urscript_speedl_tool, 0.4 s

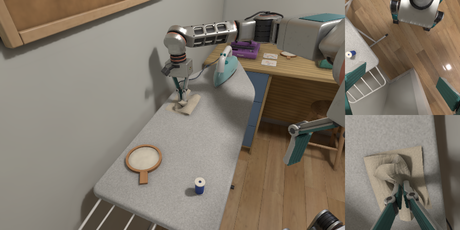R 26 515 810, 8 100 -3, -90 9 43, 5. L 205 267 151, 0 100 0, 35 0 -93, 144. Camera 1422, -2 60 80, 100 4 0

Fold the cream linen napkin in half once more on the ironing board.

speedl(in_tool([0.001, -0.011, -0.017, 0.00, 0.00, 0.00]), a=5) # right
rq_move(243) # right
speedl(in_tool([0.000, 0.000, 0.000, 0.00, 0.00, 0.00]), a=5) # left
rq_move(0) # left
